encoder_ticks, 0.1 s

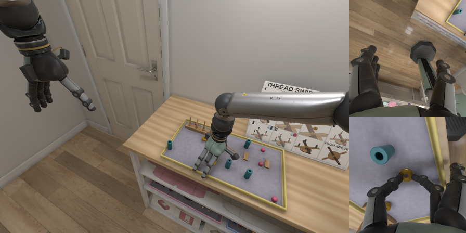R joints 100 20 -117 87 -67 11 19, 566 -110 25, 0 0 -100, -75 66 0, 17, tips 0 -19 143, 23 91 138, 0 15 145, -23 95 136. L joints -15 143 25 103 -76 49 -141, 470 368 354, 0 0 -100, 0 -100 0, 126, tips 0 76 145, 23 -74 147, 0 -74 147, -23 -74 147. Torso joints 727. Base. Camera 140 11 615, 77 9 -64, 11 -99 0
3189,2271,717,3042,1288,2169,2265,17,0,-19,143,23,91,138,0,15,145,-23,95,136,1877,3678,2331,3215,1187,2607,440,126,0,76,145,23,-74,147,0,-74,147,-23,-74,147,727,0,0,2048

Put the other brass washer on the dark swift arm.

3208,2282,724,3049,1273,2184,2261,2,0,-12,141,23,86,141,0,3,141,-23,89,139,1880,3677,2331,3218,1187,2607,441,126,0,76,145,23,-74,147,0,-74,147,-23,-74,147,727,0,0,2048
